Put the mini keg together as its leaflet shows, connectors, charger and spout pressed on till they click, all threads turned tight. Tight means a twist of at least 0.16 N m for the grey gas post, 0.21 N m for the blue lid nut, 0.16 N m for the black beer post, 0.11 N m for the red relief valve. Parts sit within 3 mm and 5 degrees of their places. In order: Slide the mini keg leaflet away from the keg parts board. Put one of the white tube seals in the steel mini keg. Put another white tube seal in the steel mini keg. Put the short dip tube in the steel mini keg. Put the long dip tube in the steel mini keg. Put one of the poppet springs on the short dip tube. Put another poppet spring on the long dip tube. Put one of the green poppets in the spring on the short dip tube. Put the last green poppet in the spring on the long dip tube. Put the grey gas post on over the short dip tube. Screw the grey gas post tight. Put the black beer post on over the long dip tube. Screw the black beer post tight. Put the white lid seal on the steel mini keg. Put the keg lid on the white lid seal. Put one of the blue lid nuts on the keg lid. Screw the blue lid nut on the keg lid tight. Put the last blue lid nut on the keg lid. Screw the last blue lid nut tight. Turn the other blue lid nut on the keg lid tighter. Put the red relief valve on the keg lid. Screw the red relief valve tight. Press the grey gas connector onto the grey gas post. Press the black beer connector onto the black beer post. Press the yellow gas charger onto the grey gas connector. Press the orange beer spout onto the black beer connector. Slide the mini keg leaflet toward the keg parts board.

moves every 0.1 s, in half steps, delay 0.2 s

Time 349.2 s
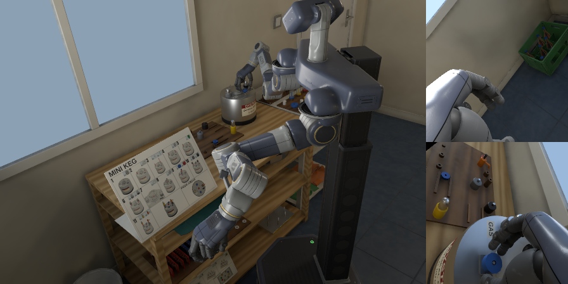C532 R529696704500600500405500468033t515523624i524570625m507571625r490540566l478539560e561677649 L486682403500600500593500538044t515483624i524424626m507423625r490460566l479461560e502660478

R503500499500506500500t500504500i500496500m500495500
R503498499500506500500t500503500i500496500m500495500
R501498498500504500500t500503500i500496500m500495500
R501498498500504500500t500498500i500496500m499500500
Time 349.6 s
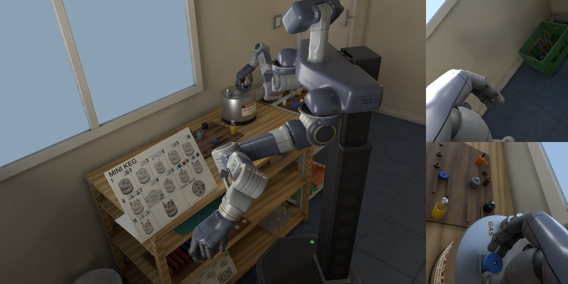C532 R529696704500600500404500472024t515527624i524565625m507565625r490540566l478539560e561678648 L486682403500600500593500538044t515483624i524424626m507423625r490460566l479461560e502660478

R503498497500504500500i500496500
R503498497500512500500i499495500m500501500
R503498499500550500500t500504500i499499500m500498500
R503498499500588500500t500510498i499497498m500495498r500501498l500501498
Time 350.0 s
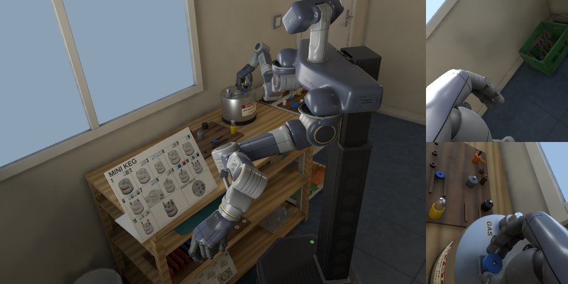C532 R529696703500600500403500477024t515525624i524562626m506565625r490540566l478539560e561679647 L486682403500600500593500538044t515483624i524424626m507423625r490460566l479461560e502660478

R503498499500606500500t501516496i499494497m500492497r500500497l501500497
R503498499500610500500t501516495i499492497m500491496r500500497l501501497
R503498499500610500500i498492498m500490497r500500497l501501497
R503498499500608500500m499490496r500500497
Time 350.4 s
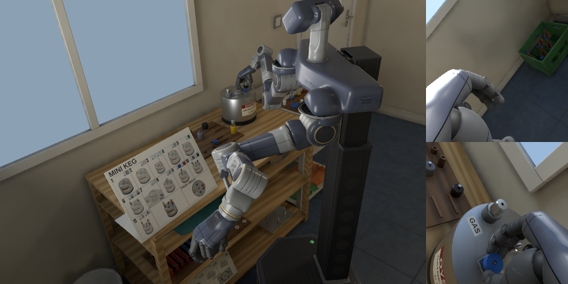C532 R529696703500600500408500539020t515529624i524562625m506565625r490540564l479539558e558692635 L486682403500600500593500538044t515483624i524424626m507423625r490460566l479461560e502660478

R503498497500608500500t502514496r500500497l500500498
R503498497500610500500r500500497l500500498e477514469
R503498497500610500500
R503498497498610499500i499491497r500501497l500501498
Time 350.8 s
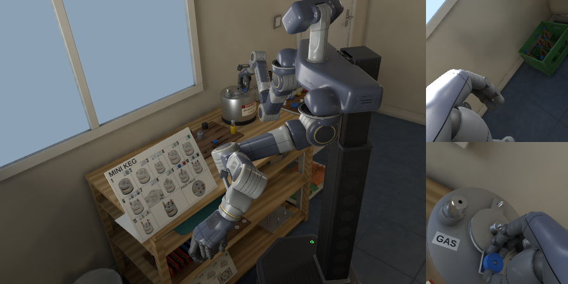C532 R529696704500600500466500594019t515529623i524562625m506565625r490540560l479540555e552698626 L486682403500600500593500538044t515483624i524424626m507423625r490460566l479461560e502660478

R503498497498610499500
R503498497499610497500
R503498497498610499500t500514496r499501499l500501498
R503496497498608499500
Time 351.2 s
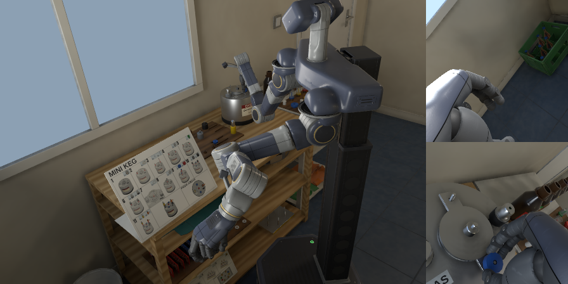C532 R529696704499600500546500589019t516529624i524562625m506564625r490541557l479541553e542694627 L486682403500600500593500537044t515483624i524424626m507423625r490460566l479461560e502660478

R504496495498602499500e431432526
R504496495500594500500t499514496m500491497r500501499e412420510
R501496494500568500500e424428503
R499496493498530499500
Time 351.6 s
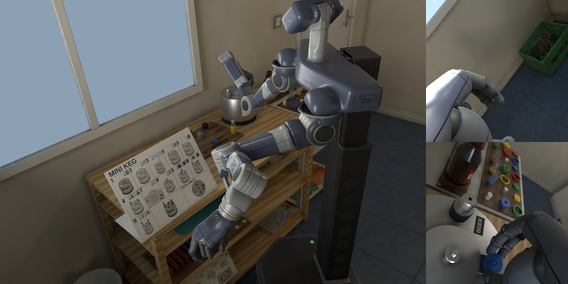C532 R529696704499600500596501529019t516528624i524561625m506563625r490542557l478542551e527679632 L486682403500600500593500537044t515483624i524424626m507423625r490460566l479461560e502660478

hold
R502496495500500500500
hold
R502498496
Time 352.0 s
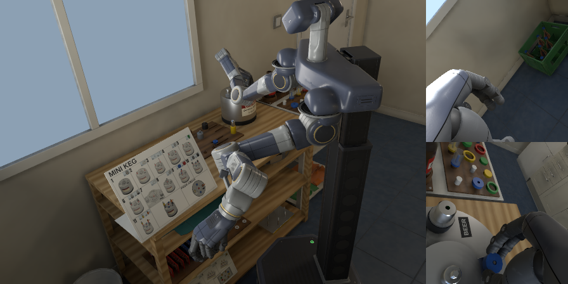C532 R529696704500600500600500507019t516529624i524561625m506564625r490542556l478542551e523675632 L486682403500600500593500537044t515483624i524424626m507423625r490460566l479461560e502660478

hold
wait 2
R500496496500496500500t500509498i499495499m500495498
R501496494500494500500t500502500i500499500m500499500e491500491
R501498494500492500500t500499500i500501500m500501500e488500488
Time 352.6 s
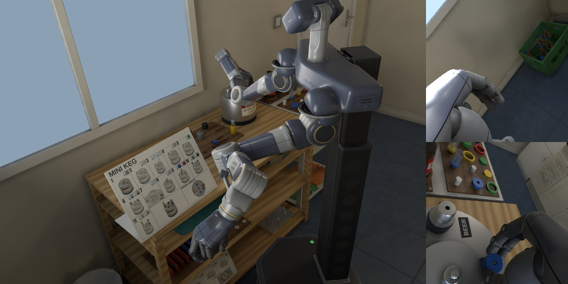C532 R529696704500600500600500508019t516529624i525562625m506564626r490542556l478542551e523675632 L486682403500600500593500538044t515483624i524424626m507423625r490460566l479461560e502660478

R500498496499484502500t499497500i500502500m500502500e488506483
R502498496499448502500t499496499i499503499m500503499e490532460
R503498497499408502500t499495500i499506499m500505499r500499501l500499501
R503498499502390501500t500497500i499506499r500497503
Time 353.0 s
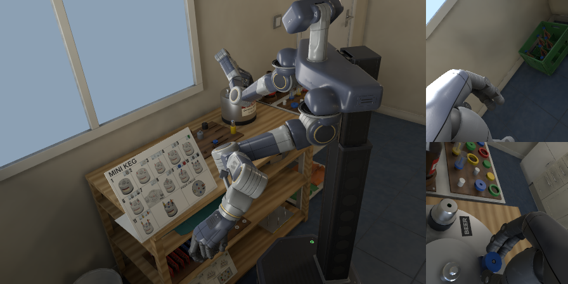C532 R529696704500600500598500518024t516526624i525565626m506566626r490542556l478542551e520677627 L486683403500600500593500538044t515483624i524424626m507423625r490460566l479461560e502660478

R503498499502388501500t500499501m500503500r500498506l501498505
R503498499502390501500l501499504
R504498500502390501500i500500501l501499506
R504498500502390501500r500500502
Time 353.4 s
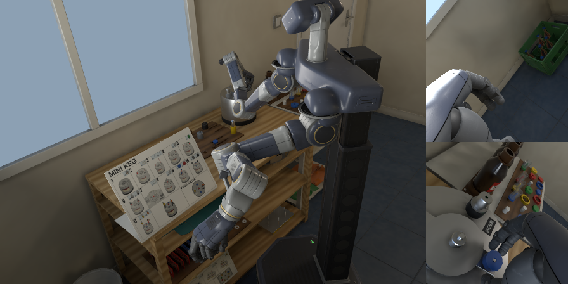C532 R529696703499600499555501584033t515523624i524571625m506571625r490540560l478540554e526690618 L486683403500600500593500538044t515483624i524424626m507423625r490460566l479461560e502660478

R503498499502390501500r500500502l500499503
R503500499502390501500r500500502
R502500501502390501500r500500502l500500501e538488551
R502498501499390502500r500500502
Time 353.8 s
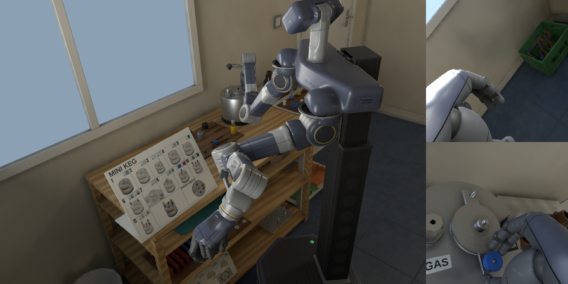C532 R529696703500600500475500597033t515523625i524571626m506571625r490540564l479539559e534693622 L486683403500600500593500538044t515483624i524424626m507423625r490460566l479461560e502660478

R503498499499388502500
R503498499499388502500
R503498499499394502500
R503496499499414502500e546460554
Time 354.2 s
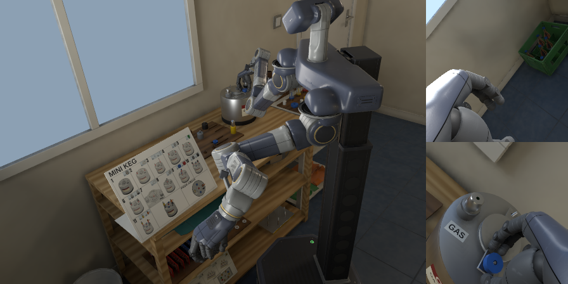C532 R529696703501600501411500547033t515523625i524571626m506571625r490540566l479539559e542686636 L486682403500600500593500538044t515483624i524424626m507423625r490460566l479461560e502660478

R503496499499436502500e569478541
R503498497499446502500e583484536
R506498496499450502500e575476532
R505498498500468500500e547478522
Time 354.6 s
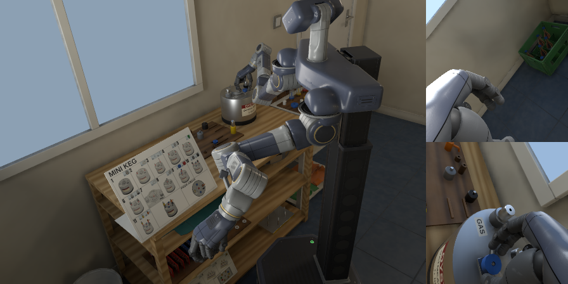C532 R529696704500600500402500483033t515523625i524571626m506571625r490540566l479539559e556680646 L486683403500600500593500537044t515483624i524424626m507423625r490460566l479461560e502660478

R503500499500488500500
hold
hold
R503498497500502500500t500503500i500496500m500498500
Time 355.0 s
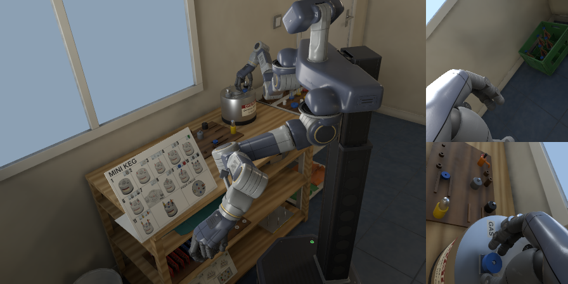C532 R529696704500600500405500468033t515523625i524571626m506571625r490540566l479539559e562677649 L486682403500600500593500538044t515483624i524424626m507423625r490460566l479461560e502660478

R503498497500504500500t500506500i500494500m500495500
R503498499499506502500i500494500
R503498499499506502500t499505500i500493500m500495500
R501498498500504500500t499500499i500494499m500495500
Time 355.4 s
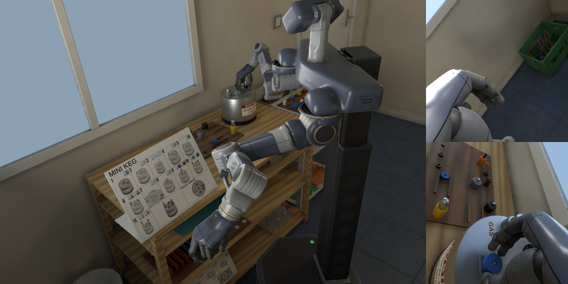C532 R529696704500600500404500471025t516527625i524566626m506567625r490540566l479539559e562678648 L486682403500600500593500537044t515483624i524424626m507423625r490460566l479461560e502660478

R501498498500504500500i500493499m500495500
R501498498500504500500t500505499i499497499m500499500
R503498497500512500500t501514498i499496499m500498499r500501498l500500499
R504498500500546500500t502520495i498494498m500496497r500500497l501500497
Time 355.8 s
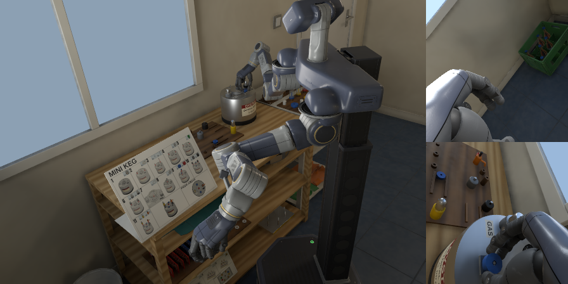C532 R529696704500600500404500473022t515526624i525561626m506563626r490540566l479539559e561678648 L486683403500600500593500538044t515483624i524424626m507423625r490460566l479461560e502660478

R503498499500584500500t502520494i498492497m500493497r500500497
R501498498500602500500t502519494i498490497m500491497r500500497l501501497
R501498498500604500500i498489497r500500497
R501498498501604498500r500500497l500500498
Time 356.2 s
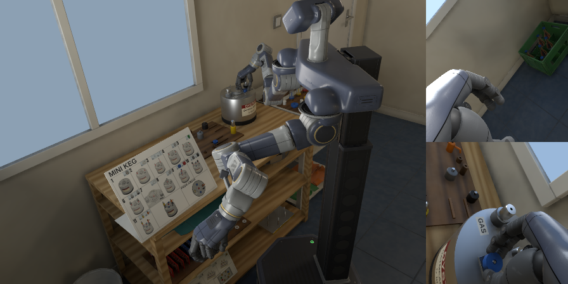C532 R529696703500600499401500517019t515530624i524562626m506565625r490540563l479539557e560689639 L486682403500600500593500538044t515483624i524424626m507423625r490460566l479461560e502660478

R503498499501606498500r500500497l500500498
R503498499500606500500
R503498499500604500500t503518495m499491496r500501497l500501498
R503498499500604500500
